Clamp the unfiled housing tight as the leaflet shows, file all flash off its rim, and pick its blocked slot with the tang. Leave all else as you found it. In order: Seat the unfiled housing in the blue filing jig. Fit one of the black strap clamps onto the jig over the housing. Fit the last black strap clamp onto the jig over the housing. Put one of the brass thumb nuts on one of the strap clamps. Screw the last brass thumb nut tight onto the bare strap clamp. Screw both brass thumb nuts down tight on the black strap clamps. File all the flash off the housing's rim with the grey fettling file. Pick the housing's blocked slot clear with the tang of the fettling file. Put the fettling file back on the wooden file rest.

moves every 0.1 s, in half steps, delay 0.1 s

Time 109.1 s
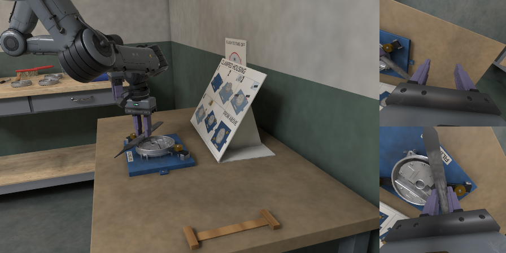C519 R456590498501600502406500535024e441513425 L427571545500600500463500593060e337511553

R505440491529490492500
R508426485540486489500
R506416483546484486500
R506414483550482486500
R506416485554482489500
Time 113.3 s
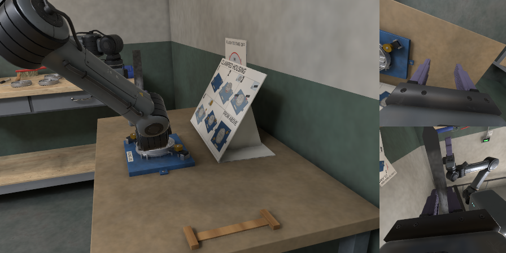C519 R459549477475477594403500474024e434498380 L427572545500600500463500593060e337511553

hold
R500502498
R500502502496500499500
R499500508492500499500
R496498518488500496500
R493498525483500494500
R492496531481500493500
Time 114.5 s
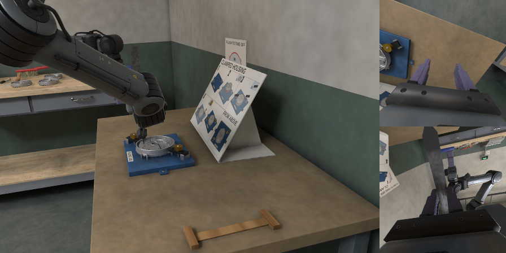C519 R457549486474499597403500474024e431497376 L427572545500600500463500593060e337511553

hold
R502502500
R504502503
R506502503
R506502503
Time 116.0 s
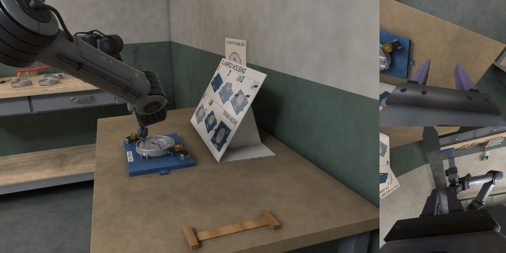C519 R457549487474500597403499474024e431497377 L427572545500600500463500593060e337511553

R486500496
R486500496
R496500499
R506500503
R514500504
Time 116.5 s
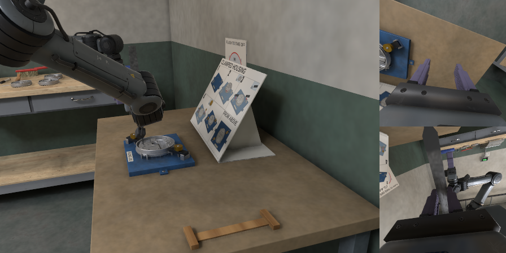C519 R456549487474500597403500474024e430497376 L427572545500600500463500593060e337511553

R514500504
R504500501
R492500497
R486500496
R484500496
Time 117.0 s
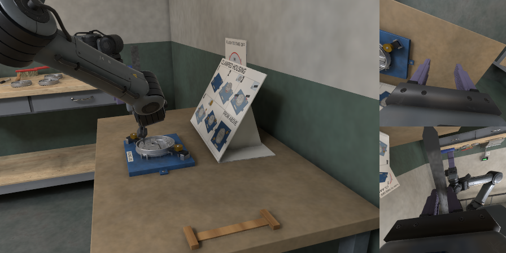C519 R456549487474500597403500474024e430497376 L427572545500600500463500593060e337511553

hold
hold
hold
R502498500
R506496503
R506488503
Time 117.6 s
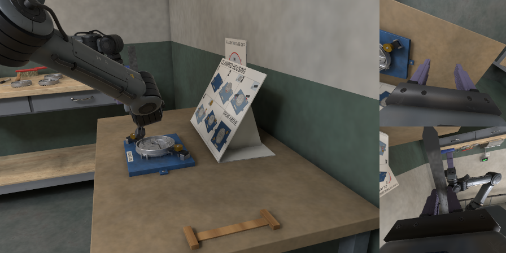C519 R455549486474500597403501474024e430496376 L427571545500600500463500593060e337511553

R506484501e505490493
R504484497500502500500
R507486493498504498500
R517488480490510497500
R527486465484518496500
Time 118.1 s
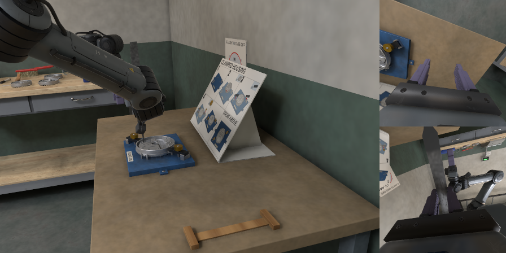C519 R457546486476501597403500476024e430494373 L427572545500600500463500593060e337511553

R540490445476526497500
R549496432468532498500
R557502423466536498500
R559508419464538499500
R559518417463538503500
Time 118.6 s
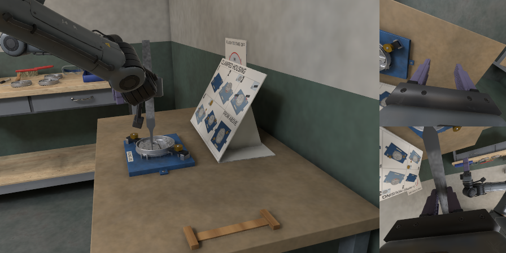C519 R468544470501527596400499502024e421480359 L427572545500600500463500593060e337511553

R560526415463538507500
R558532415464538509500
R556536413464538511500
R554542412464538515500
R554546412465538518500
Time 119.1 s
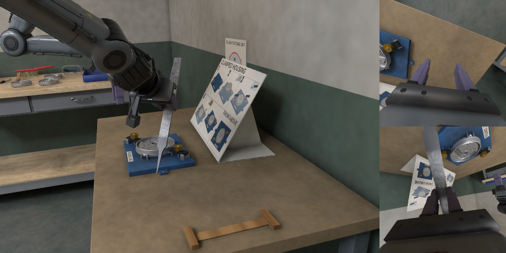C519 R484552446530561574408499538024e419466352 L427572545500600500463500593060e337511553

R552550412467538518500
R550554414469536520500
R548556413471536524500
R545556415475536525500
R545560417476536527500
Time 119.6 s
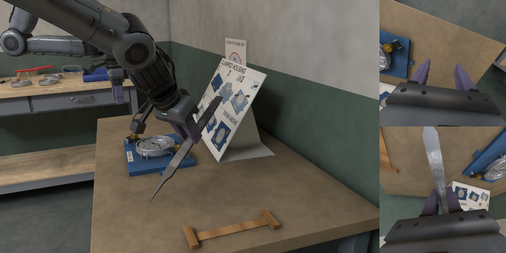C519 R500568419535587535430499571024e424472356 L427572545500600500463500593060e337511553

R543562419476536529500
R540562423478534529500
R538562424482532530500
R535562430486530528500
R530558439488528527500
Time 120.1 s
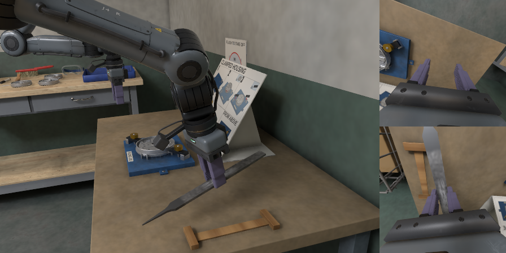C519 R510584399518598510455499589024e435484367 L427572545500600500463500593060e337511553

R522552453491524521500
R516546468494516515500
R509538481497508510500
R505526495
R502516498500500502500
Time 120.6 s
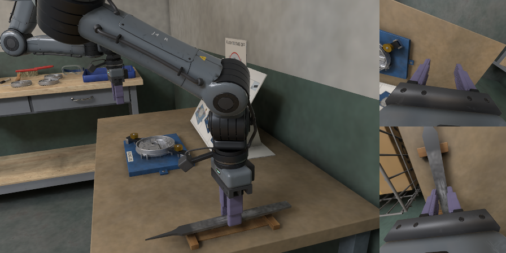C519 R515598387501600501473499596024e452490385 L427571545500600500463500593060e337511553

R502510498
hold
R500502502
R498502502500500498500
hold
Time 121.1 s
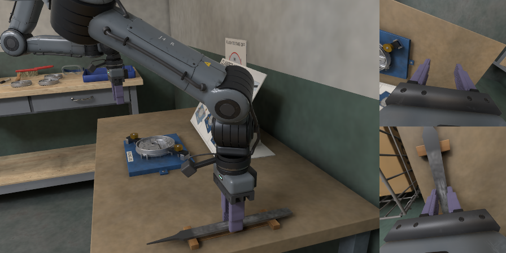C519 R516600386500600500473499596024e454491389 L427572545500600500463500593060e337511553

hold
R500504500500500498520
hold
hold
hold
hold
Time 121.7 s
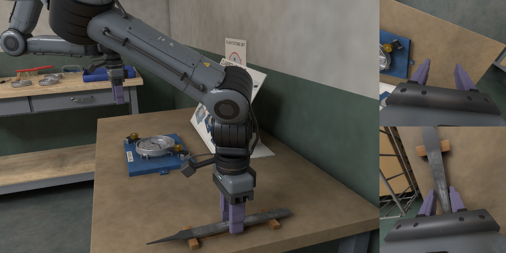C519 R516601387500600500473500596041e454491389 L427572545500600500463500593060e337511553

hold
hold
R500494500
R500486500
R496472497
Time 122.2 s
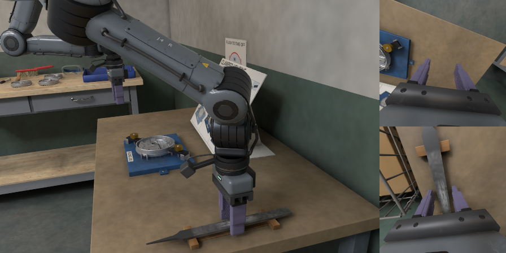C519 R516600387501600500473500596044e453491388 L427572545500600500463500593060e337511553

R492458499
R480444495
R471434492e464468439
R457428486
R449428485
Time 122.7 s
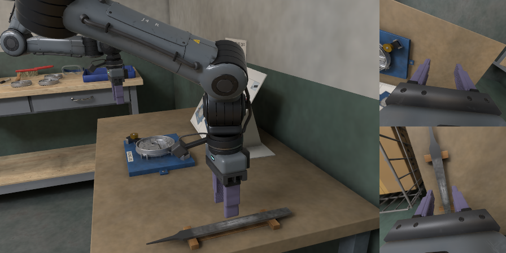C519 R512588386501600500473500596044e446486376 L427572545500600500463500593060e337511553

R449436487
R459446491
R471460492
R480476495
R490490499
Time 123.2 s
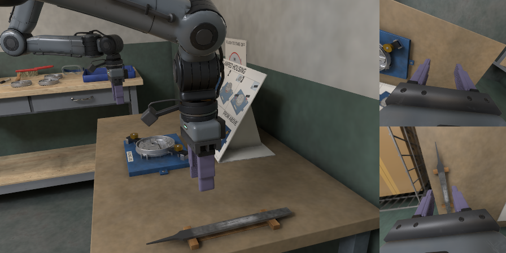C519 R499570382501600500473500596044e434474361 L427572545500600500463500593060e337511553

hold
hold
hold
hold
hold
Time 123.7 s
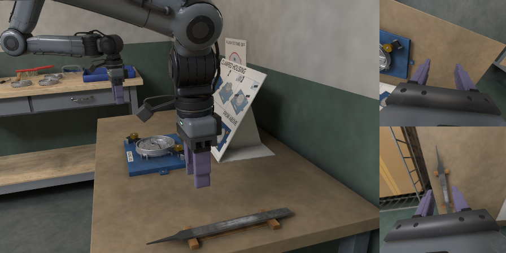C519 R499570382501600500473500596044e434474361 L427572545500600500463500593060e337511553

hold
hold
hold
hold
hold
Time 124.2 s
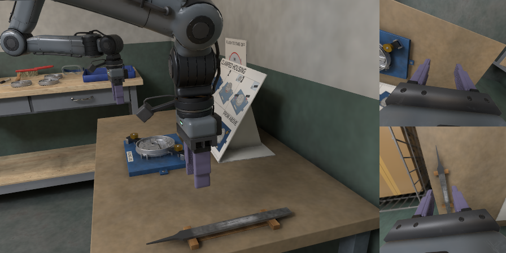C519 R499570382501600500473500596044e434474361 L427572545500600500463500593060e337511553

done
